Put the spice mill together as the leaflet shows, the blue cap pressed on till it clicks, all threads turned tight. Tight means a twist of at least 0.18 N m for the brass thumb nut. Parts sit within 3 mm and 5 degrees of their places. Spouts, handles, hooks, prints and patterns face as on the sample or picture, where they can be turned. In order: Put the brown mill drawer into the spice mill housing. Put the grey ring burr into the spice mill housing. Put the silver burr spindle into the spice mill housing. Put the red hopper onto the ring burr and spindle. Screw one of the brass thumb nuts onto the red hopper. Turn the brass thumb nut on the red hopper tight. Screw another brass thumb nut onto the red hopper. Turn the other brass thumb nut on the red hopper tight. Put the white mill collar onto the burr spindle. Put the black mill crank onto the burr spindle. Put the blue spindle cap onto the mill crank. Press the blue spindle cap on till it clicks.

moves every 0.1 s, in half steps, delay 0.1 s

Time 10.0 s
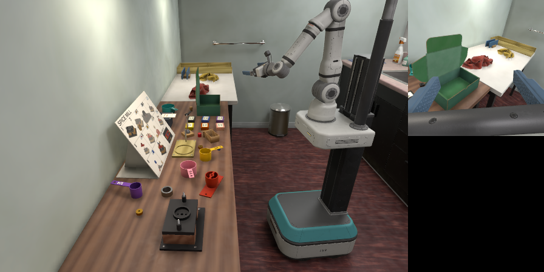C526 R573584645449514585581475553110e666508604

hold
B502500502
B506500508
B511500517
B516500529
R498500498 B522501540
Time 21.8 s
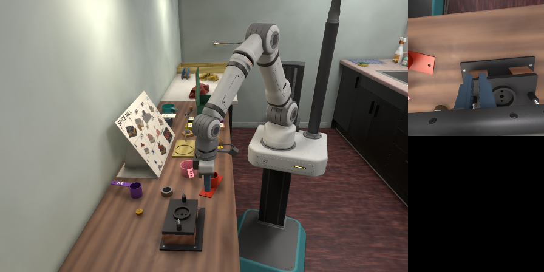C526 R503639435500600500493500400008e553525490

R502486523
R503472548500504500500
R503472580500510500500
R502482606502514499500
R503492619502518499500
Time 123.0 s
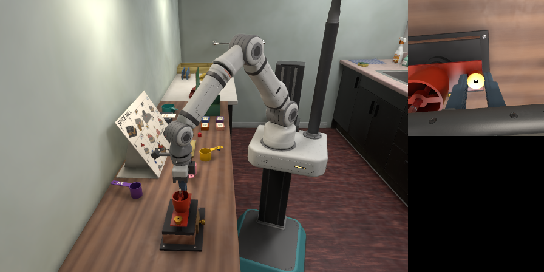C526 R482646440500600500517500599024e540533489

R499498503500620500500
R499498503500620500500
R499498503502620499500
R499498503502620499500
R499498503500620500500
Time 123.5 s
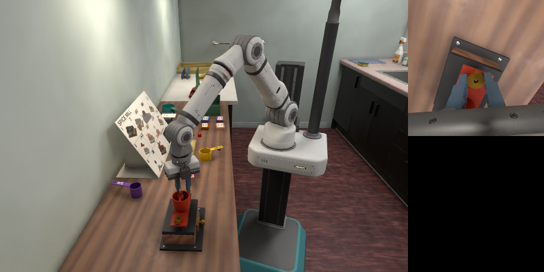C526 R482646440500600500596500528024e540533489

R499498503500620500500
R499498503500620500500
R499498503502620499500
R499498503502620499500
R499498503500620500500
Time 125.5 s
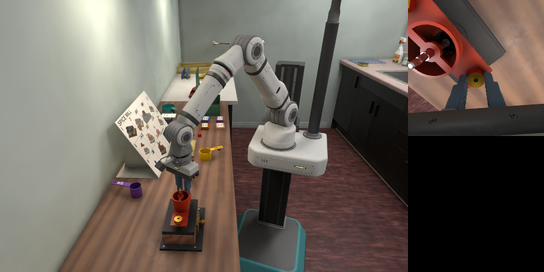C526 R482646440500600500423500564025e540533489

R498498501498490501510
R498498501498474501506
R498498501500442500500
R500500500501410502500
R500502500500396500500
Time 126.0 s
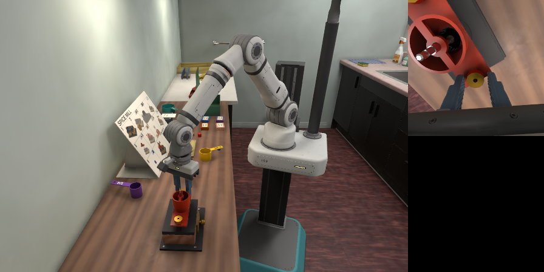C526 R481646440500600500411500545033e539533489

R500500500500394500500
R500498500500394500500
R502498499500404500489
R500500500
R500500500500502500500
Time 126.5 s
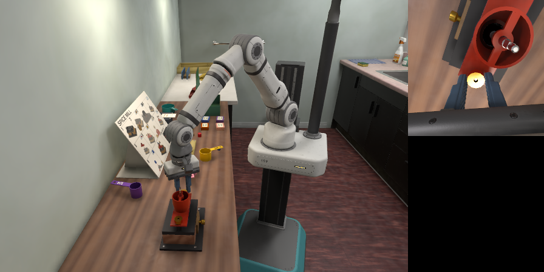C526 R482646440500600500412500452026e540533489

R500500500500554500500
R500500500500592500500
R500500500500606500490
R500500500500600500500
R500500500500564500504
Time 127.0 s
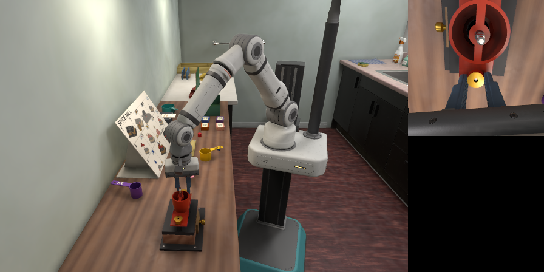C526 R482646440500600500400500501024e540533489

R498500501500526500500
hold
hold
hold
hold
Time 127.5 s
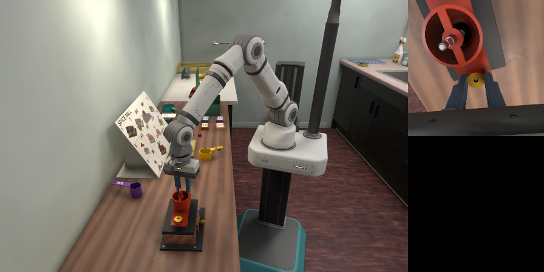C526 R482646440500600500404500529024e540533489

R498500501500502500510
hold
hold
hold
R501488502
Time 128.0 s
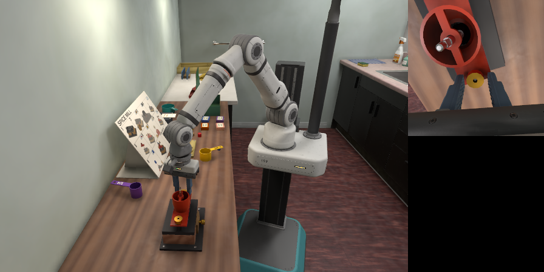C526 R481646440500600500405500530034e539533489

R501468508
R501460532496500501500
R502468566493500503500
R500480594489500504508
R502494611484500504500
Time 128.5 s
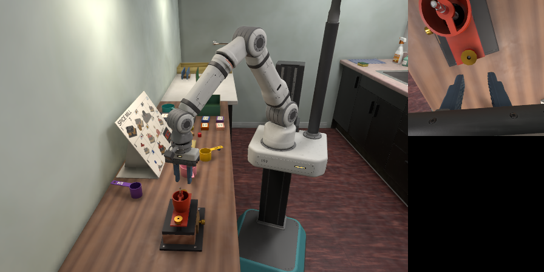C526 R482639450499600496405500530034e543527495

R503504614481500505500
R501510615479500506500
R501514615479500508500
R500518613478500509500
R502520613477500507500
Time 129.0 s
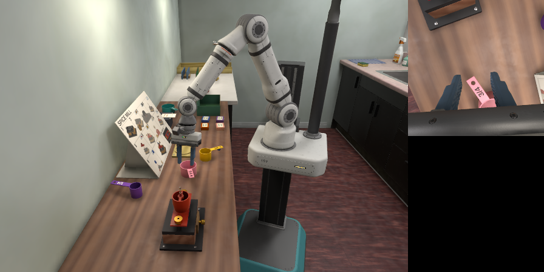C526 R482641481493597477405500530042e548518515

R502524611477500507500
R499526610478500509500
R499528610479500508500
R500534607483500506500
R501542603485500506500
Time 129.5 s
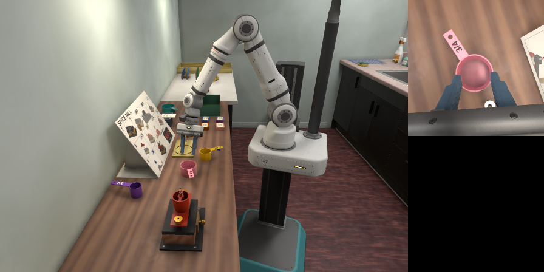C526 R482648512486589456405500531042e545519533

R499546582489498504500
R498546550494498502500
R498536522
R500516506
hold
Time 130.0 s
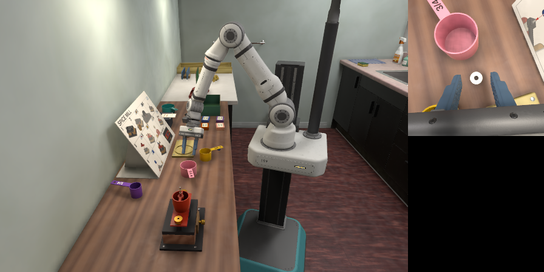C526 R482659528484585450405500530042e534526546

hold
R500500500
hold
R500500500
R500502500
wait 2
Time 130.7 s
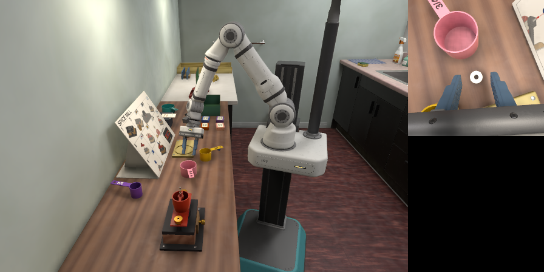C526 R482659528484585450405500530042e534527546

hold
R497526493
R497550486
R496552484
R496538489500500500477
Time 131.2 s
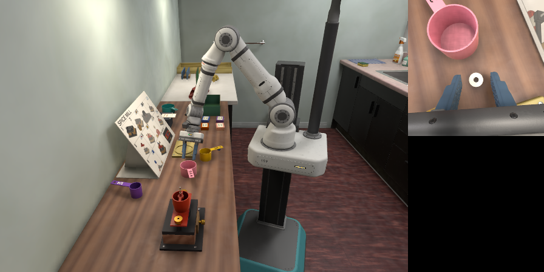C526 R481666526484585450405500530042e529530546

R498520494
hold
hold
hold
R500500500500500500494
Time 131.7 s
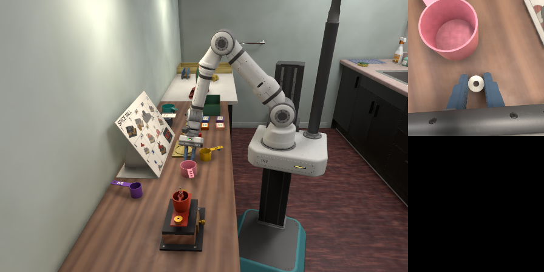C526 R481670525484585450405500530022e525534546

R500496500
R500474496
R500448489
R501424468
R501412446
R500414427
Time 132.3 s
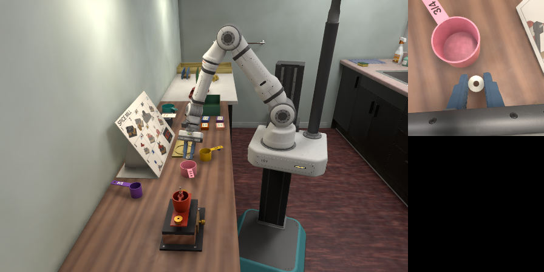C526 R481660522484585450405500530022e532527543

R499420415
R498426406
R498430405498500501500
R499436402
R500440399
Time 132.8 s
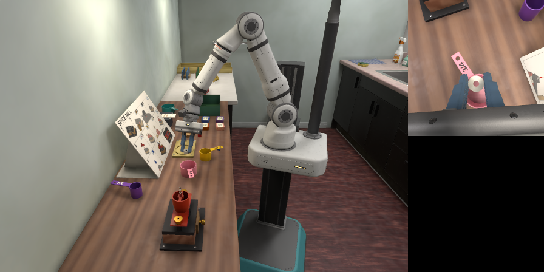C526 R481638498484586451405500530022e550516530

R499444396
R498448394
R496450394
R497452392
R498458389
